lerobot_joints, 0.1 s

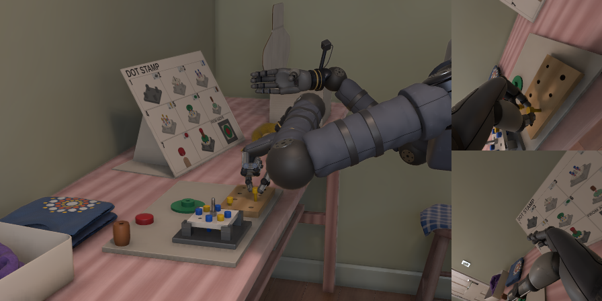R joints 25 25 10 100 -93 60 -132, 597 -226 260, 14 99 6, 99 -14 -3, 96, tips 15 -12 123, 21 106 124, 4 106 125, -13 107 122, -28 104 102. L joints 65 33 -77 119 29 -107 61, 501 137 62, 2 38 -93, -100 7 0, 2, tips 15 -35 124, 16 -60 125, 6 -43 70, -10 -40 62, -21 -40 57. Torso joints 682. Base. Camera -49 1543 562, 39 -88 -26, -91 -41 0
{"right_j1.pos": 24.9, "right_j2.pos": 25.0, "right_j3.pos": 10.4, "right_j4.pos": 100.2, "right_j5.pos": -92.8, "right_j6.pos": 59.6, "right_j7.pos": -131.7, "right_grip.pos": 100, "right_thumb_x.pos": 14.9, "right_thumb_y.pos": -12.0, "right_thumb_z.pos": 123.1, "right_index_x.pos": 21.1, "right_index_y.pos": 105.7, "right_index_z.pos": 124.2, "right_middle_x.pos": 3.9, "right_middle_y.pos": 106.3, "right_middle_z.pos": 125.3, "right_ring_x.pos": -12.6, "right_ring_y.pos": 106.7, "right_ring_z.pos": 121.6, "right_little_x.pos": -28.1, "right_little_y.pos": 104.4, "right_little_z.pos": 102.2, "left_j1.pos": 65.2, "left_j2.pos": 32.6, "left_j3.pos": -76.8, "left_j4.pos": 119.0, "left_j5.pos": 28.6, "left_j6.pos": -107.0, "left_j7.pos": 61.0, "left_grip.pos": 2, "left_thumb_x.pos": 14.9, "left_thumb_y.pos": -35.0, "left_thumb_z.pos": 124.5, "left_index_x.pos": 15.6, "left_index_y.pos": -59.8, "left_index_z.pos": 125.4, "left_middle_x.pos": 6.5, "left_middle_y.pos": -43.5, "left_middle_z.pos": 70.4, "left_ring_x.pos": -9.7, "left_ring_y.pos": -40.2, "left_ring_z.pos": 62.2, "left_little_x.pos": -20.9, "left_little_y.pos": -39.7, "left_little_z.pos": 56.6, "t1.pos": 681.5, "forward.pos": 0.0, "left.pos": 0.0, "turn_left.pos": 0.0}

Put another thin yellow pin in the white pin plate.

{"right_j1.pos": 25.2, "right_j2.pos": 25.1, "right_j3.pos": 10.3, "right_j4.pos": 100.2, "right_j5.pos": -93.0, "right_j6.pos": 59.6, "right_j7.pos": -131.3, "right_grip.pos": 100, "right_thumb_x.pos": 14.9, "right_thumb_y.pos": -12.0, "right_thumb_z.pos": 123.1, "right_index_x.pos": 21.1, "right_index_y.pos": 105.6, "right_index_z.pos": 124.3, "right_middle_x.pos": 3.9, "right_middle_y.pos": 106.3, "right_middle_z.pos": 125.3, "right_ring_x.pos": -12.6, "right_ring_y.pos": 106.7, "right_ring_z.pos": 121.6, "right_little_x.pos": -28.1, "right_little_y.pos": 104.3, "right_little_z.pos": 102.2, "left_j1.pos": 68.1, "left_j2.pos": 33.2, "left_j3.pos": -75.0, "left_j4.pos": 119.6, "left_j5.pos": 32.2, "left_j6.pos": -110.4, "left_j7.pos": 62.0, "left_grip.pos": 0, "left_thumb_x.pos": 15.8, "left_thumb_y.pos": -42.7, "left_thumb_z.pos": 122.6, "left_index_x.pos": 16.5, "left_index_y.pos": -52.3, "left_index_z.pos": 123.3, "left_middle_x.pos": 6.5, "left_middle_y.pos": -43.4, "left_middle_z.pos": 68.2, "left_ring_x.pos": -9.7, "left_ring_y.pos": -40.2, "left_ring_z.pos": 59.2, "left_little_x.pos": -20.9, "left_little_y.pos": -39.7, "left_little_z.pos": 54.6, "t1.pos": 679.4, "forward.pos": 0.1, "left.pos": 0.0, "turn_left.pos": 0.0}
